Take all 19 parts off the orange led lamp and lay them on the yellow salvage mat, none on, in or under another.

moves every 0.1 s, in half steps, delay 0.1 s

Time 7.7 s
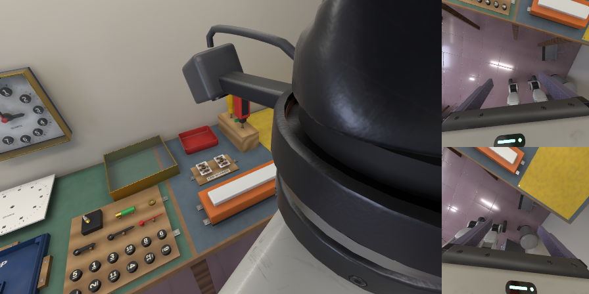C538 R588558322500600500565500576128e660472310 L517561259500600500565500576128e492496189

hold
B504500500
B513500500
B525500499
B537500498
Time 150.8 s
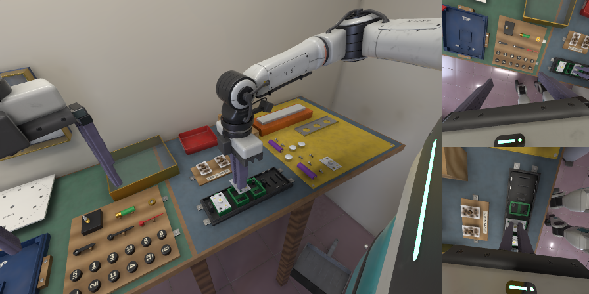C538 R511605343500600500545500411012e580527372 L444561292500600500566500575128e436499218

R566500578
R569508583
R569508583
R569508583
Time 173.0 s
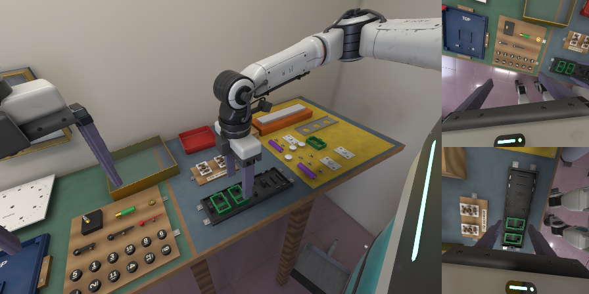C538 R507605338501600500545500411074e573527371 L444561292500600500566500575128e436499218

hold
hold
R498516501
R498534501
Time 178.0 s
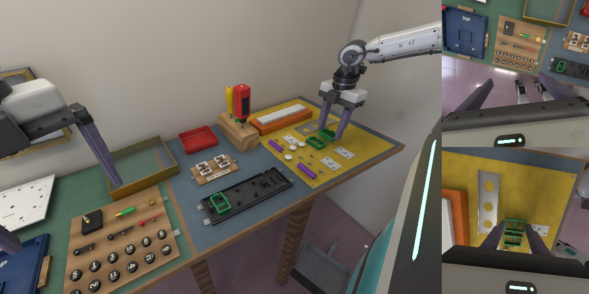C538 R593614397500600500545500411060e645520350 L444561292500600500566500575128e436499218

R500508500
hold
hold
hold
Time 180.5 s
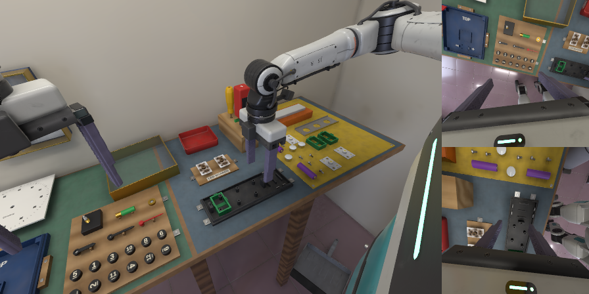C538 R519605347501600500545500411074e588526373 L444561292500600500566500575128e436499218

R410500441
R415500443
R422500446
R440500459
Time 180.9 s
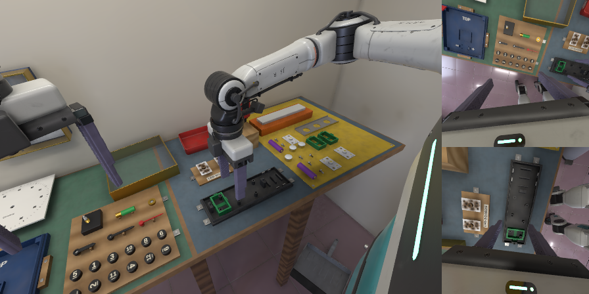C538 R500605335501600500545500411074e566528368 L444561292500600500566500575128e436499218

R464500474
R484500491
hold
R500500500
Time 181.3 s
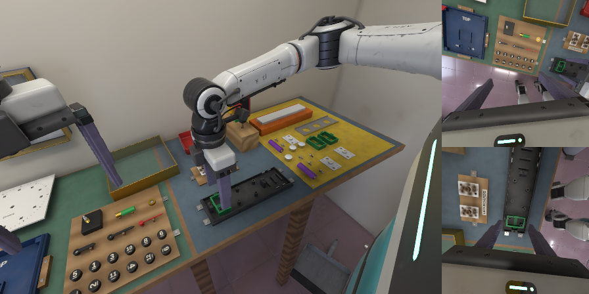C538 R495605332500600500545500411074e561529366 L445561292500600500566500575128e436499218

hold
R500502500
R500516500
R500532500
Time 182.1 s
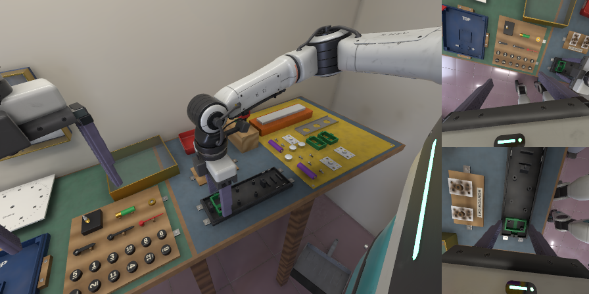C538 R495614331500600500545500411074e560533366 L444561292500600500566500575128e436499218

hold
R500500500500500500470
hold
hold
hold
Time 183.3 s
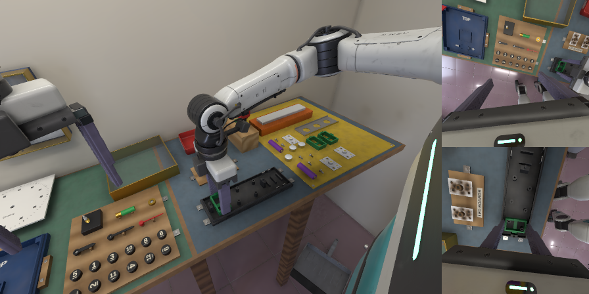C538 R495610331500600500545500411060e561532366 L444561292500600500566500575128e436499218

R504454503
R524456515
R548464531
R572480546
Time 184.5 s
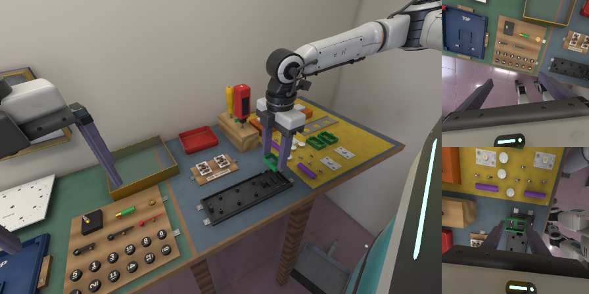C538 R540603361499600500545500411060e614524369 L444561292500600500566500575128e436499218

R593504560
R593504560
R591506560
R591506560
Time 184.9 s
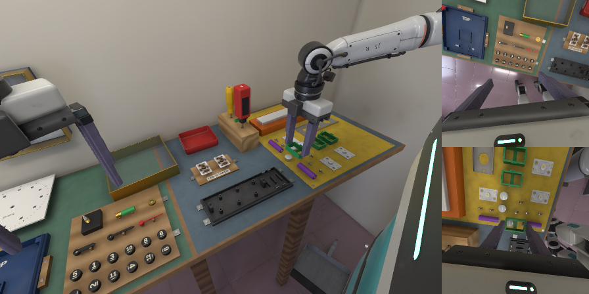C538 R563605376500600500545500411060e633522360 L444561292500600500566500575128e436499218

R591506560
R591504560
R591504560
R591506560e535500468 Le500500500
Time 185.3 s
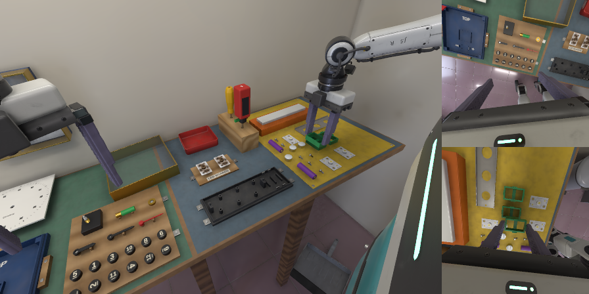C538 R581606388500600500545500411060e644519351 L444561292500600500566500575128e436499218

R590506559
R587504558
R583504554
R559504539
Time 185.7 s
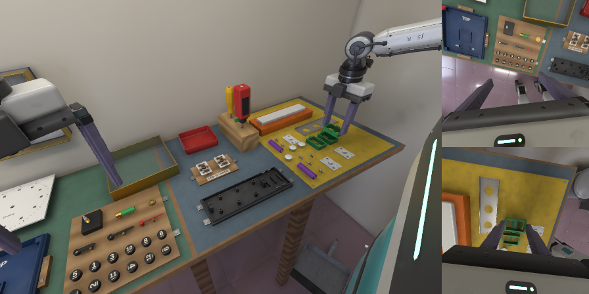C538 R600607400500600499545500411060e649519347 L444561292500600500566500575128e436499218

R535502524
R517500511
R505500504
hold
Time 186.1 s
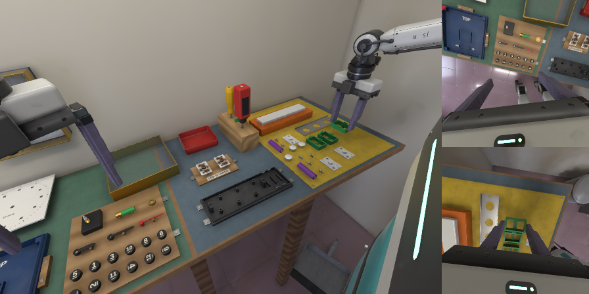C538 R605607403500600500545500411060e649519346 L444561292500600500566500575128e436499218

hold
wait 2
R502500487
R506500472
R512498451
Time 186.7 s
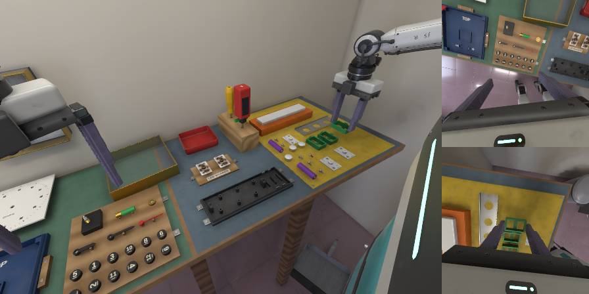C538 R606607399500600500545500411060e651519344 L444561292500600500566500575128e436499218

R517498430
R521500421e541494440
R520500422e536496440
R513500443
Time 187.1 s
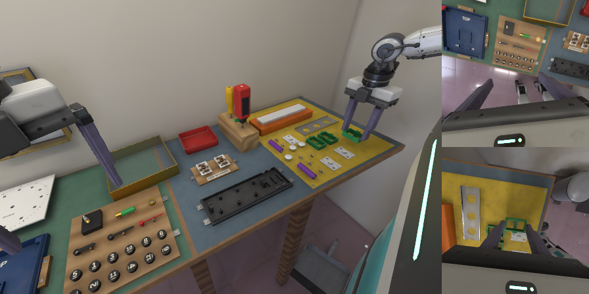C538 R610607384500600501545501411060e659517332 L445561292500600500566500575128e436499218

R506500465
R503500485
R503500496
hold
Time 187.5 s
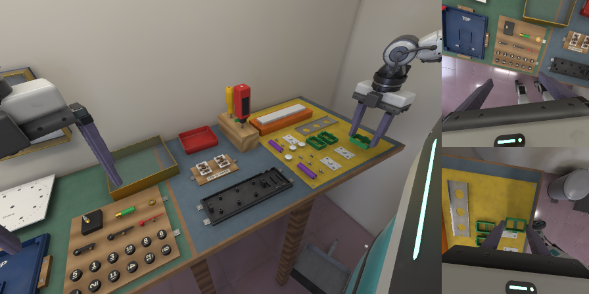C538 R611607380500600500545500411060e660516328 L444561292500600500566500575128e436499218

R500500500
R500502500
R501516502
R504528503
R505532504
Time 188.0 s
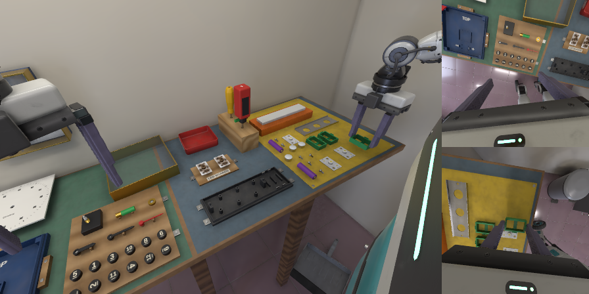C538 R611609380500600500545500411060e660516330 L444561292500600500566500575128e436499218

R503530505500500500514
R501520502
hold
hold
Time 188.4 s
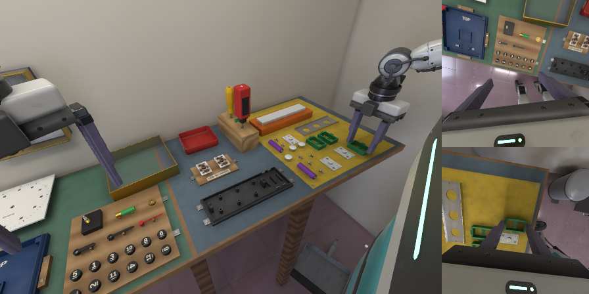C538 R611614381500600499545500411074e659516331 L444561292500600500566500575128e436499218

R500500500
hold
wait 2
R500486500
R500470500
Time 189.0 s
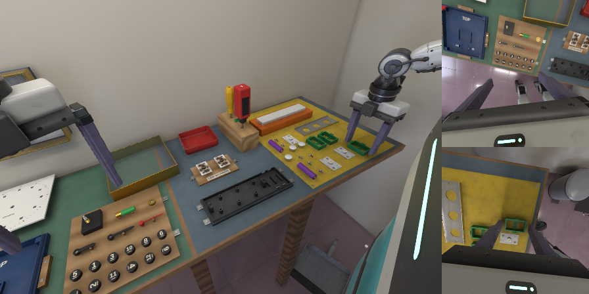C538 R611612381500600500545500411074e659516331 L444561292500600500566500575128e436499218

R495444498e510502481
R485424497500500500540e510504481
R471414497500500500540e503502494
R457412496500500500540e496502509
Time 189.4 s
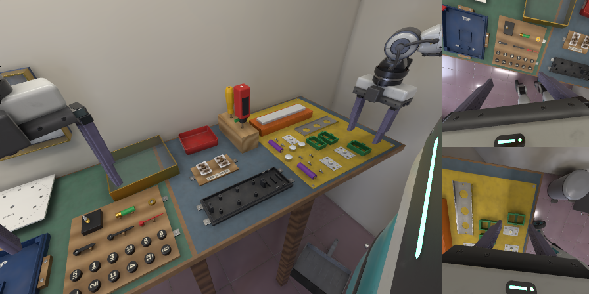C538 R608598380500600500545500411075e661516328 L445561292500600500566500575128e436499218

R443416494500500500540e485506528
R434422492500500500523
R434430492
R442436492
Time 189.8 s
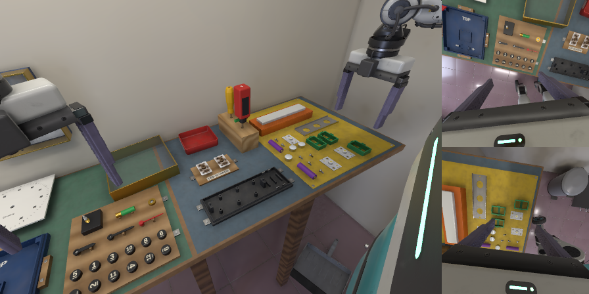C538 R593579378500600501545501411120e657517335 L444561292500600500566500575128e436499218

R457452496
R473472496
R487488498
hold
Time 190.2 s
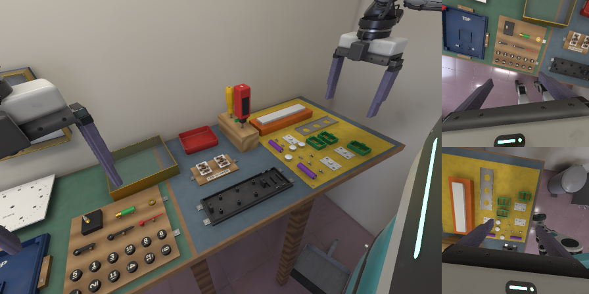C538 R588573378500600501545501410120e653517341 L444561292500600500566500575128e436499218

hold
hold
hold
hold
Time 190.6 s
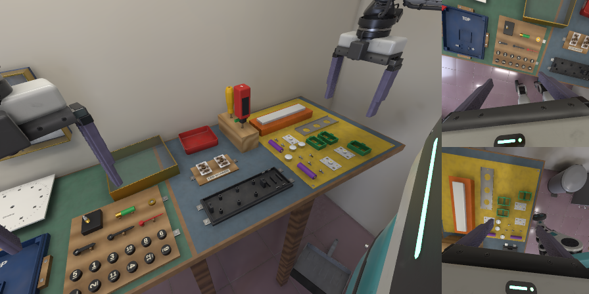C538 R588573378500600500545501411120e653517341 L444561292500600500566500575128e436499218

hold
hold
hold
hold
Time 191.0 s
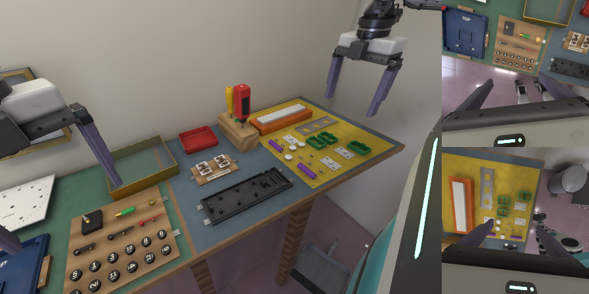C538 R588573378500600500545501411120e653517341 L444561292500600500566500575128e436499218

done
